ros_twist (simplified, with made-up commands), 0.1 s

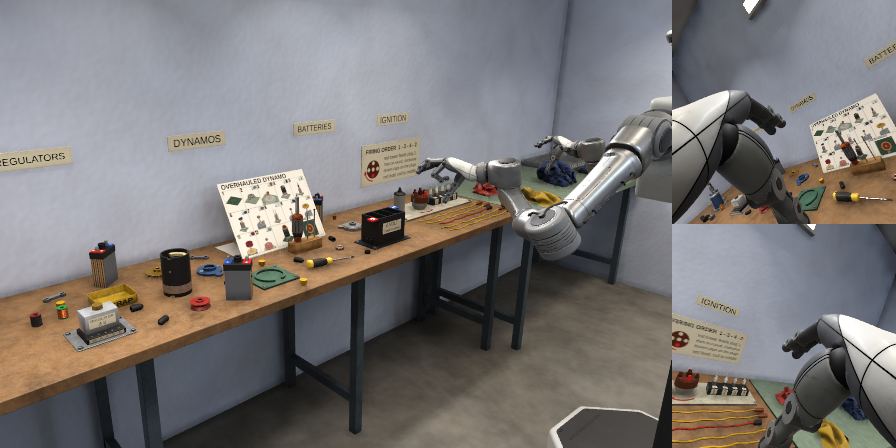R 636 -269 1144, 72 -4 -69, 61 -43 67, 104, tips 9 -10 133, 26 112 135, 6 113 135, -11 44 71. L 584 448 1144, 67 26 -70, -60 -37 -71, 104, tips 9 10 133, 26 -112 135, 6 -113 135, -11 -44 71. Base. Camera -506 1736 1538, 74 -60 -30, -63 -78 1

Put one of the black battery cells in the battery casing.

right_twist: {linear: {x: 0.000, y: 0.000, z: 0.000}, angular: {x: 0.00, y: 0.00, z: 0.00}}
right_gripper: {position: 0.104}
right_thumb: {thumb_x: 0.000, thumb_y: 0.000, thumb_z: 0.000}
right_index: {index_x: 0.000, index_y: 0.000, index_z: 0.000}
right_middle: {middle_x: 0.000, middle_y: 0.000, middle_z: 0.000}
right_ring: {ring_x: 0.000, ring_y: 0.000, ring_z: 0.000}
left_twist: {linear: {x: 0.000, y: 0.000, z: 0.000}, angular: {x: 0.00, y: 0.00, z: 0.00}}
left_gripper: {position: 0.104}
left_thumb: {thumb_x: 0.000, thumb_y: 0.000, thumb_z: 0.000}
left_index: {index_x: 0.000, index_y: 0.000, index_z: 0.000}
left_middle: {middle_x: 0.000, middle_y: 0.000, middle_z: 0.000}
left_ring: {ring_x: 0.000, ring_y: 0.000, ring_z: 0.000}
cmd_vel: {linear: {x: 0.245, y: 0.101}, angular: {z: 0.19}}
